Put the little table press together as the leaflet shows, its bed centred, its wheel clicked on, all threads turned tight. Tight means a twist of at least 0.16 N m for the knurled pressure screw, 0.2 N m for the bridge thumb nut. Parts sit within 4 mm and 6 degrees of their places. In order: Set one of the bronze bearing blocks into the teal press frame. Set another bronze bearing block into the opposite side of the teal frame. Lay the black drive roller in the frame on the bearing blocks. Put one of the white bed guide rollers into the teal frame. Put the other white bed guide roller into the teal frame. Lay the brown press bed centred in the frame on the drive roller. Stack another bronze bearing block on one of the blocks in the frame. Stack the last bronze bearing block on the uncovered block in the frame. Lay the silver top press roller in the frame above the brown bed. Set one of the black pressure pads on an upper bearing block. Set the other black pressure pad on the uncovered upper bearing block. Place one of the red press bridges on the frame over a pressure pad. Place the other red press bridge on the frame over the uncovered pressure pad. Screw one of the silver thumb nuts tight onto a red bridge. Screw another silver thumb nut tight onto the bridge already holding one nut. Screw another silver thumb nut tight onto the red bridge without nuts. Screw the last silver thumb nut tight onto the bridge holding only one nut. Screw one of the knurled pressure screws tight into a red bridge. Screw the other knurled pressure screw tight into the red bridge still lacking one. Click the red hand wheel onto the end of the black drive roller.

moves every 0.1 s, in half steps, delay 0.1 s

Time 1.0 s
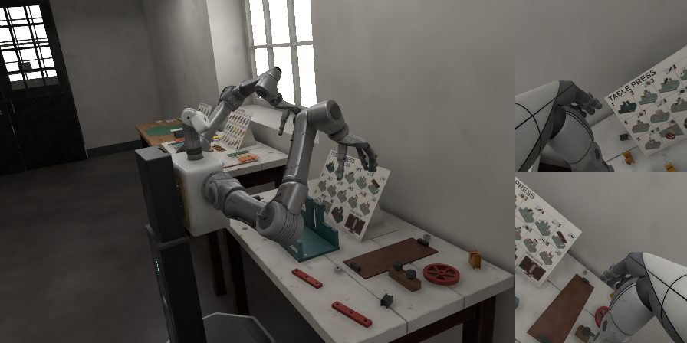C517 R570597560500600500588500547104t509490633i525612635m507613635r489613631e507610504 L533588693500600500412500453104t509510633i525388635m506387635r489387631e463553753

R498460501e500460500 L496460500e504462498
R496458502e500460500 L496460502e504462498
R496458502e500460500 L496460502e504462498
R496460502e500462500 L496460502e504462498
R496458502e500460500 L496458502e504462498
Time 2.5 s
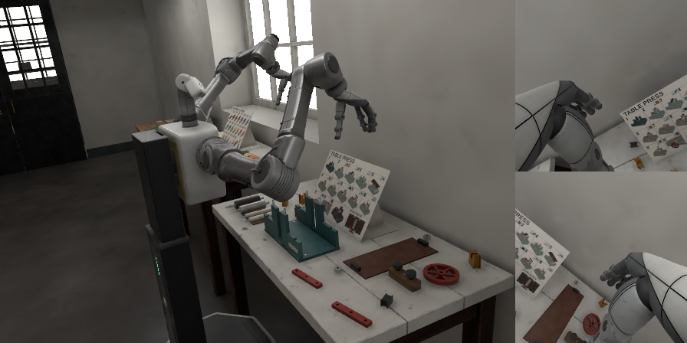C517 R570564560500600500588500547104t509490633i525612635m507613635r489613631e507577504 L533555693500600500412500453104t509510633i525388635m506387635r489387631e463520753

R496458502e500460500 L496458502e504462498
R496460502e500460500 L496462502e504462498
R496468502e499466498 L496470502e504466500
R496478500e499478498 L496478502e505474502
R497488499
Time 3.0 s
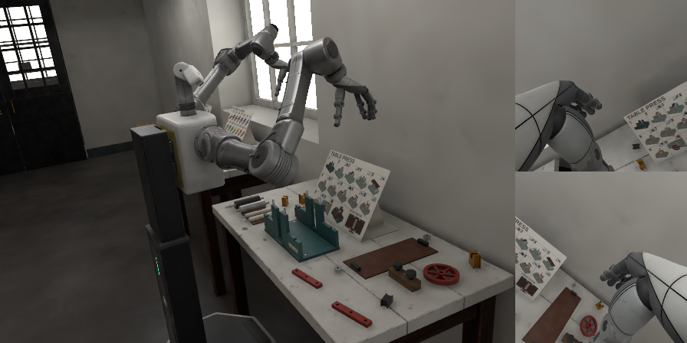C517 R570556560500600500588500547104t509490633i525612635m507613635r489613631e506568504 L533546693500600500412500453104t509510633i525388635m506387635r489387631e463510754

hold
hold
hold
R495496503 L496496500
Lt500499500i500501500m500501500r500501500
L497496503500490500500t501496501i500504501m500504500r500504500
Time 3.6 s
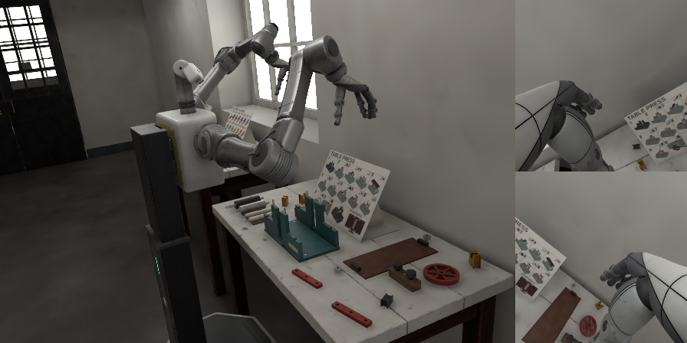C517 R571556560500600500588500547104t509490633i525612635m507613635r489613631e506568504 L533546693500600500412500453104t509510633i525388635m506387635r489387631e463510753

L496498506500474500500t501493500i500507500m500508500r500508500
L496516511500454500500t501491500i500509500m500510500r500510500e510478469
L498542514500434500500t502490500i500510500m500511500r500510500e505456449
L498560519500422500500t502490500i500510500m500511500r500510500e505446434
L497566521502418499500t502489500i500511500m500511500r500511500e514456430
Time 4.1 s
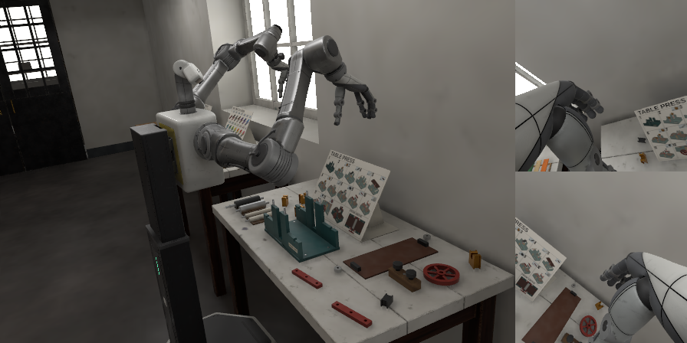C517 R571555560500600500588500547104t509490633i525612635m507613635r489613631e506568504 L533553696499600499438499421082t511498634i525400636m506400635r489399631e464501743

L495570522502418499500t502489500i500511500m500511500r500511500e525476431
L496574524500416500500t500497500i500501500m500501500r500506500e538496440
L497578526500416500500t501480498i499510499m500506499r500505500e555530466
L497578526500418500500t500499500i500502500m500502500r500501500
L497582526500418500500t500497500m500502500r500502500
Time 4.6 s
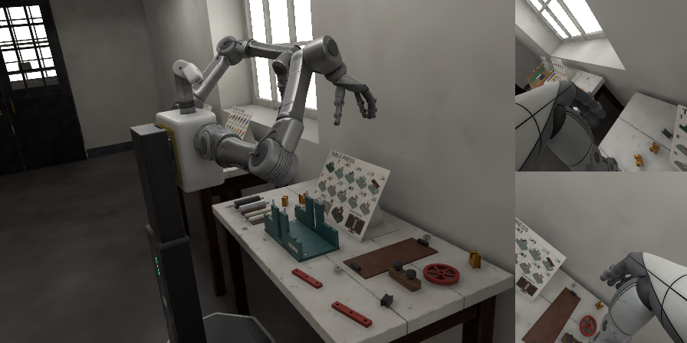C517 R571556560500600500588500547104t509490633i525612635m507613635r489613631e507568504 L533574702500600499513499401052t514480633i524414635m506411635r489412631e475504732

L498580523500418500500t499506501i501499501m500501501
L497580521500418500500
L495578522500420500500i500501500
L496580524500420500500m500501500e531566519
L498580523500418500500
